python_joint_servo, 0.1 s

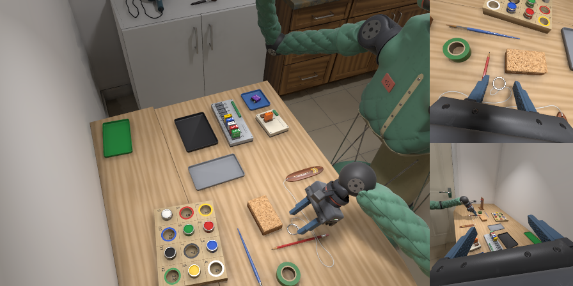R joints 34 51 23 124 -68 73 -33, 565 -405 1226, 49 87 -7, 81 -43 41, 110. L joints 42 61 -31 133 -126 90 48, 677 326 889, 61 -5 -79, -8 -100 0, 52. Torso joints 486. Camera 1027 702 1758, -18 -63 -75, -96 29 -1
right.servo_j([0.597, 0.889, 0.396, 2.163, -1.179, 1.283, -0.576])
right.gripper.move(0.110)
left.servo_j([0.737, 1.072, -0.543, 2.323, -2.203, 1.579, 0.836])
left.gripper.move(0.052)
torso.move(0.486)

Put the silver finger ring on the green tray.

left.servo_j([0.735, 1.071, -0.545, 2.323, -2.204, 1.578, 0.836])
left.gripper.move(0.046)
